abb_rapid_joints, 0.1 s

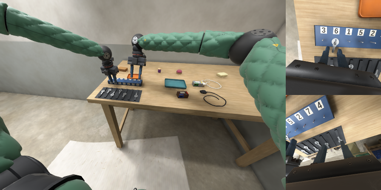R joints 106 6 -98 82 -52 91 -103, 680 208 108, -37 2 -93, -6 -100 0, 45. L joints -33 130 22 116 109 -55 38, 693 392 42, 16 0 -99, -7 -100 -1, 26. Torso joints 450. Camera 127 20 405, 76 19 -62, 24 -97 0
T_ROB_R: MoveAbsJ [105.6,6.4,-98.1,82.3,-52.0,91.0,-102.8], vmax, fine, tool0;
T_ROB_R: g_MoveTo 44.8;
T_ROB_L: MoveAbsJ [-33.1,130.0,22.5,115.6,108.7,-55.4,38.1], vmax, fine, tool0;
T_ROB_L: g_MoveTo 25.8;
Set_torso [449.9];

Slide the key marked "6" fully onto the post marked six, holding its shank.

T_ROB_L: MoveAbsJ [-31.7,129.7,22.6,115.8,109.5,-56.6,37.7], vmax, fine, tool0;
